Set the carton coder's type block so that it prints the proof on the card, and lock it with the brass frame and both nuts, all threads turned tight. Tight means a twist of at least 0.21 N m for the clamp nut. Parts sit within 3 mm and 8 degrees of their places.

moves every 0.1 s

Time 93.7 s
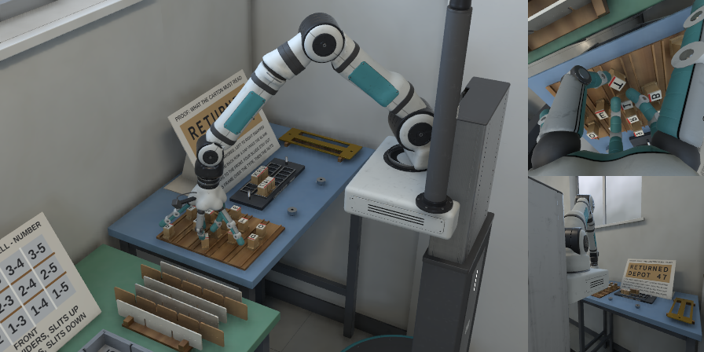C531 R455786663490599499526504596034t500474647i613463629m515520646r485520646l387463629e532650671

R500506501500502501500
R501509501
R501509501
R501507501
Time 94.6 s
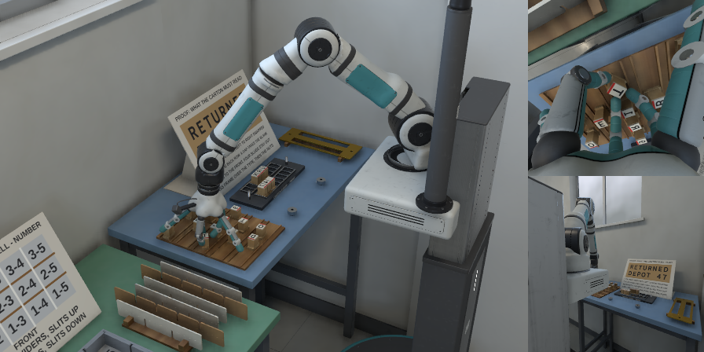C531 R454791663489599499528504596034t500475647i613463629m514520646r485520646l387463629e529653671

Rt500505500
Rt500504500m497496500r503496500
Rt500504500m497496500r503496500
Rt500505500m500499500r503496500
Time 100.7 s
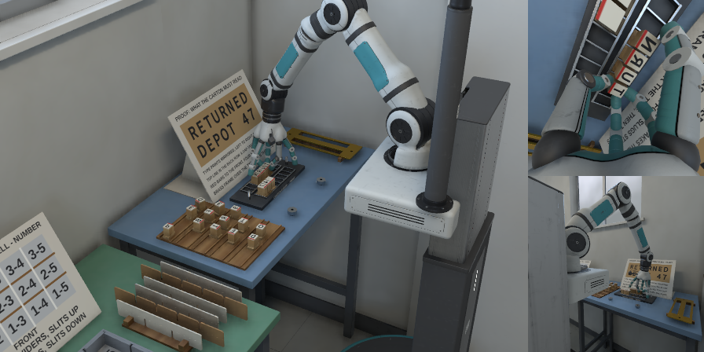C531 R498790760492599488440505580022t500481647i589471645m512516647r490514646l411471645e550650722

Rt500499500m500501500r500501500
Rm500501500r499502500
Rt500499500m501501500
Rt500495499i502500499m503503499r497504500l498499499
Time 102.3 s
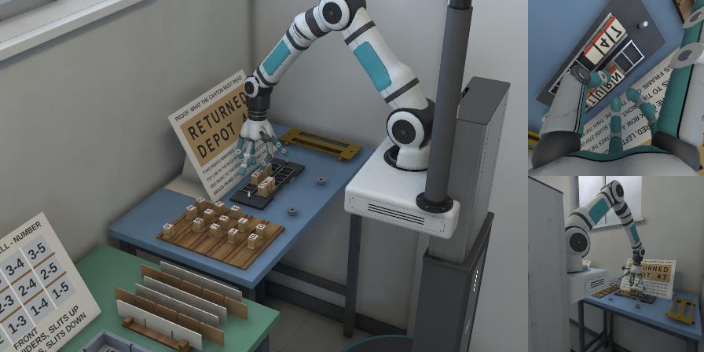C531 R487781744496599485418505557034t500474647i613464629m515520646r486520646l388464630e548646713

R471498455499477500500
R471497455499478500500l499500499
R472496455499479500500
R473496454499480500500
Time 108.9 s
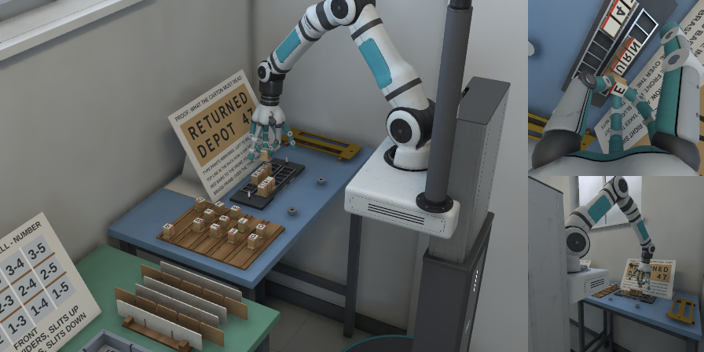C531 R498776761492598482436508576020t500483647i589471645m512516648r491514646l410471645e555645719

R510511514501506500500
R505508505500503500500
R502502501
R501498500501500500500
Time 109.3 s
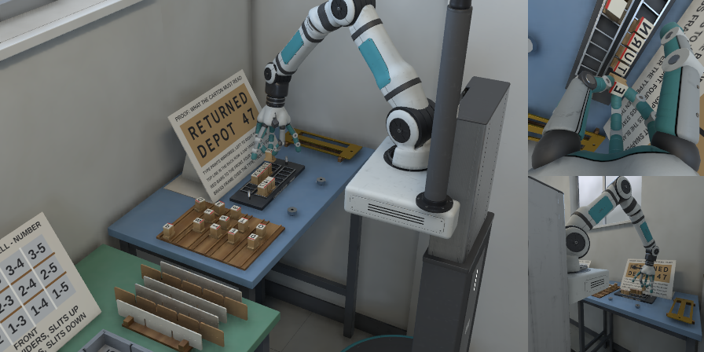C531 R501779765491598483440508580020t500483647i589471645m512516648r491514646l411471645e555646722

Rm495489494r501500500
hold
R501500499
R502504499500501502500
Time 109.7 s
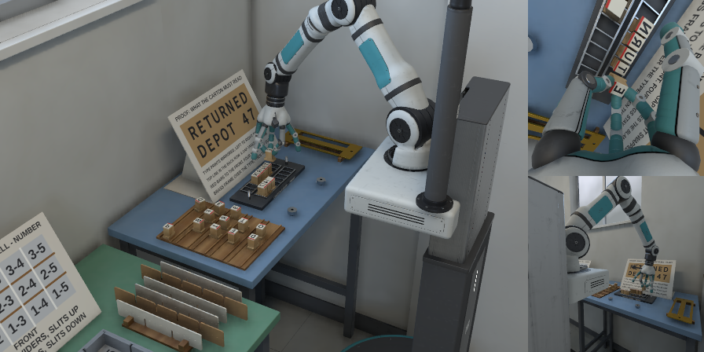C531 R501779765491598484440508580020t500483647i589471645m512516647r491514646l411471645e555646721

R503508499500502503500t500505498i501500499m496492496r500502501l499500500
R503513499i503499498l497499499
R501516500i504498498r500501500l496499498
R501514500i504498498m495492496r501497498
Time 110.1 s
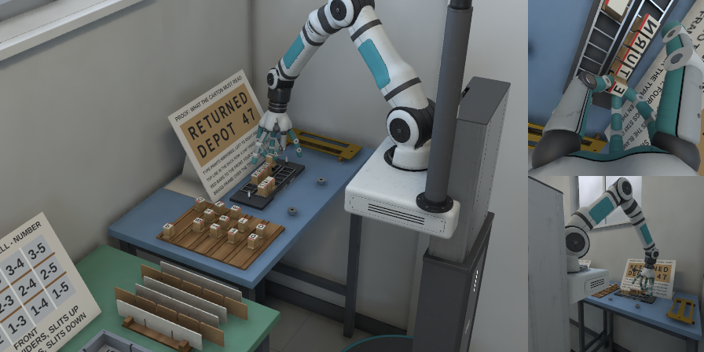C531 R502785765488598484441506581021t500482647i591470644m511516647r491515647l408470644e554648723

R501510500501500501500t500504498i505498498m496494497r500498499l495499497
R501507499i506498497m497493497r499499500l494498497
R501506499t500505497m497492496
R501504500t500506497i501500499r501499499l498499499
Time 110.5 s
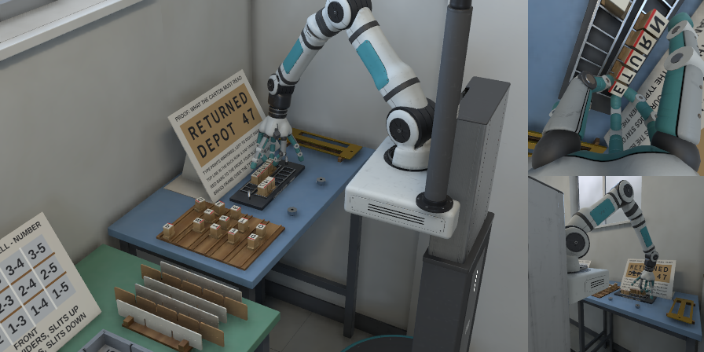C531 R502788765487598485441505581021t500482647i597468641m511516647r490514646l403469641e553650725

R501503500t500505498i501500499m497494497
Ri502500499l499500499
Ri503499498m497493497r499500500l498499498
Ri501500499m497492496r500499500
Rt500506497i499500501m496492496r501499500l501500500
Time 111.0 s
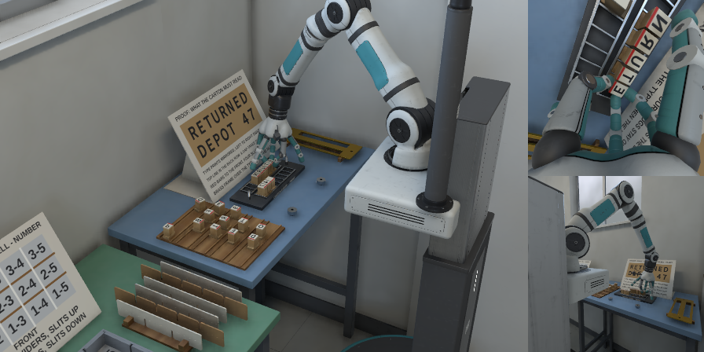C531 R502790765487598485441505581020t500482647i599468639m511516647r490513645l401467639e553650725

Rt500505498m497494497r502499499
Rt500502499i500500501m499498499r500500499l501500501
Rt500499500i500500499m500501500r499501500l499500500
Ri500500499
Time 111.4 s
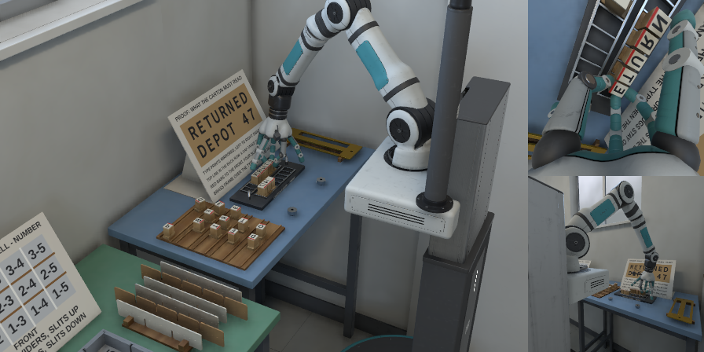C531 R502790765487598485441505581022t500482647i599468640m512518648r490514645l401468640e553650725

Rt500499500i501500499m501500500r499502501
Rt500499500i501500499m501500500r499502500
Rt500496500m502502500r498503500
Rt500493499i504499497m504505499r496505500l496499497
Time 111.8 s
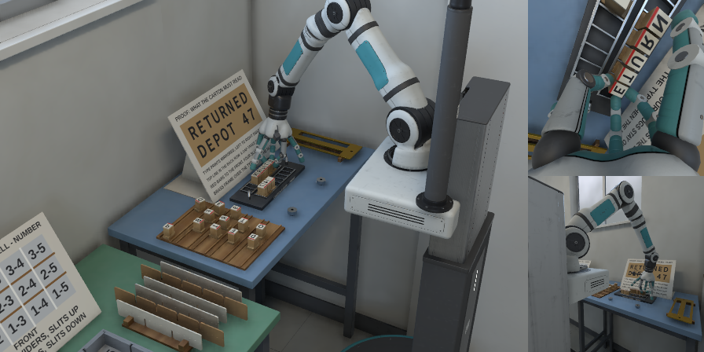C531 R502790765487598485441505581027t500479647i599468639m513519648r488516645l401468640e553651725

Ri508497494m503503499r497505501l491497494
Rt500497499i509497494m501501499r498503501l490497492
Ri507497494l491497493
Ri506498495
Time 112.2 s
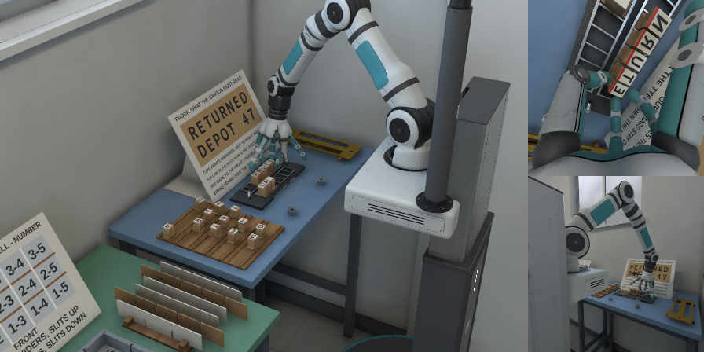C531 R502790765487598485441505581034t500475646i609464633m515521647r486520646l390464631e553650725

R501498500l496499497
R501490500
R500482498
R496477488499499500500
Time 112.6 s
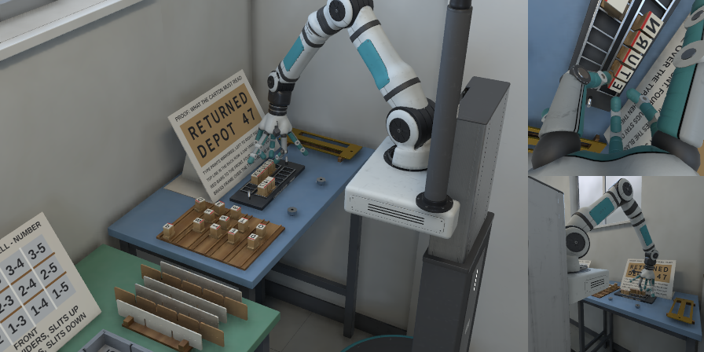C531 R501785764487598485441505581034t500475646i612463629m515521647r486520646l388464630e554648723

R491478476
R485486464500498499500
R481495457500498499500
R480499453
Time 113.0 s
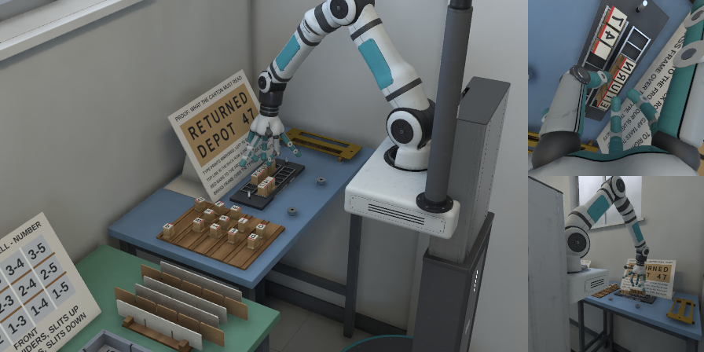C531 R494780748489598484439506579034t500475646i612463629m515521647r486520646l388464630e553643715

R481499453499498500500
R481499453
R481499453500498500500
R481499453500498500500
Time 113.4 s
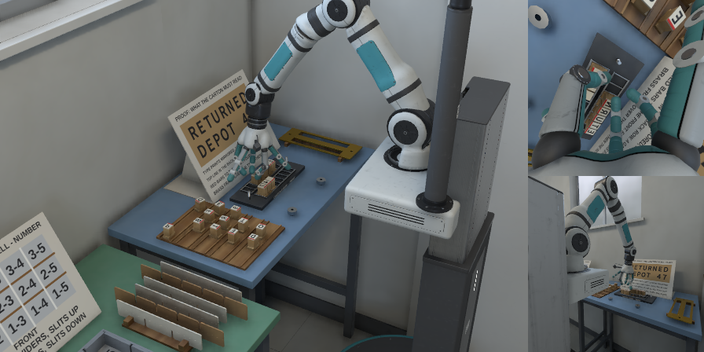C531 R485780727490598484437506578034t500475646i612463629m515521647r486520646l388464630e550641705

R481499454499498500500
R481499454499498500500
R481499454499498500500
R481498454499498500500
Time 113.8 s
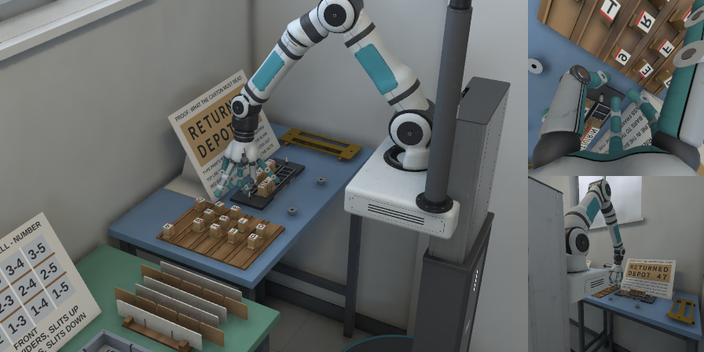C531 R477780707491598483435507576034t500475646i612463629m515521647r486520646l388464630e545641696

R481499455499498500500
R482504457
R484509461499499500500
R489511471
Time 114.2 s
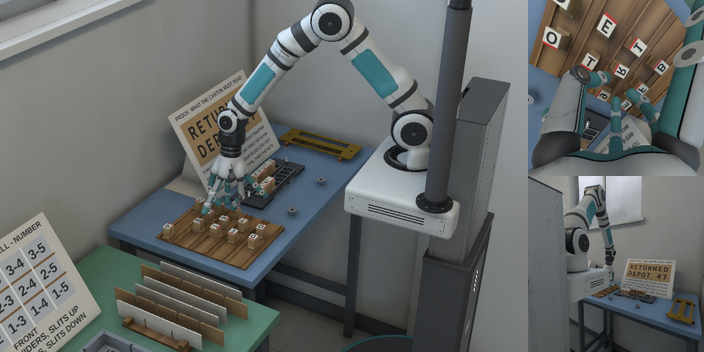C531 R469783689492598482434508574034t500475646i612463629m515521647r486520646l388464630e540644688

R493511481500499500500
R497506492
R500501498
hold
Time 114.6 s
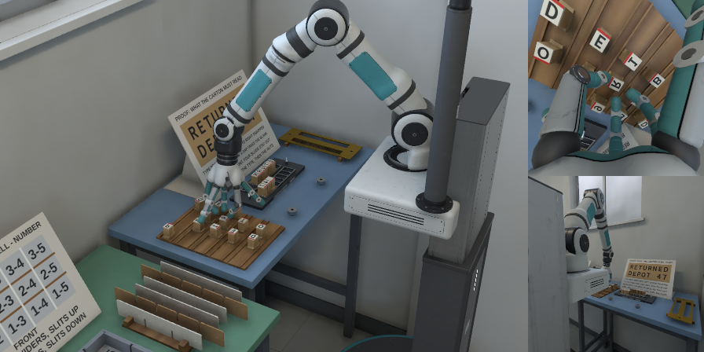C531 R467785685493598483433508574034t500475646i612463629m515521647r486520646l388464630e537646686

hold
R502504501
R502508501499501501500
R502511501
